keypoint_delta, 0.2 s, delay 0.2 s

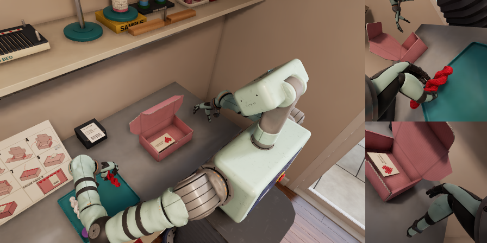R 201 885 869, 0 100 0, -82 0 58, 81, tips 13 -11 103, 18 89 104, 3 90 105. L -229 955 518, 0 100 0, -67 0 -74, 29, tips 13 -17 104, 18 -59 105, 3 -60 105. Base. Camera 1017, 8 73 68, 99 -10 0

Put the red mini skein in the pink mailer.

R500500500t500500500i500501500m500499500 L523435530516501507484501494t501488498i500509498m500504499 B500500500
